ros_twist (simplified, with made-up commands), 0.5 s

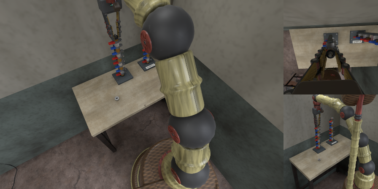R 689 151 1061, 0 1 -100, 29 -96 -1, 27. Base. Camera 44 177 1498, 51 -13 -85, -25 -97 0

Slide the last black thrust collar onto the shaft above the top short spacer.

twist: {linear: {x: 0.000, y: 0.002, z: 0.000}, angular: {x: 0.00, y: 0.00, z: 0.00}}
gripper: {position: 0.040}
cmd_vel: {linear: {x: 0.000, y: 0.000}, angular: {z: 0.000}}
